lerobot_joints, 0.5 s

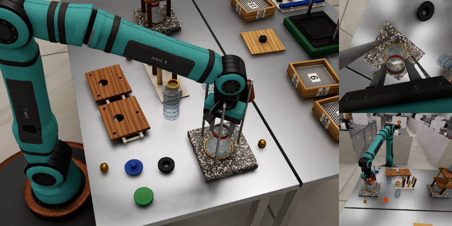R joints 38 0 112 0 67 -67, 516 -356 122, 0 0 -100, -49 87 0, 49. Base. Camera -37 -847 1008, 39 54 -75, 81 -59 0
{"j1.pos": 38.0, "j2.pos": 0.5, "j3.pos": 111.9, "j4.pos": -0.2, "j5.pos": 67.3, "j6.pos": -67.4, "grip.pos": 45, "forward.pos": 0.0, "left.pos": 0.0, "turn_left.pos": 0.0}

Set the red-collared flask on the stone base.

{"j1.pos": 38.0, "j2.pos": 0.7, "j3.pos": 112.3, "j4.pos": -0.2, "j5.pos": 66.8, "j6.pos": -67.4, "grip.pos": 35, "forward.pos": 0.0, "left.pos": 0.0, "turn_left.pos": 0.0}
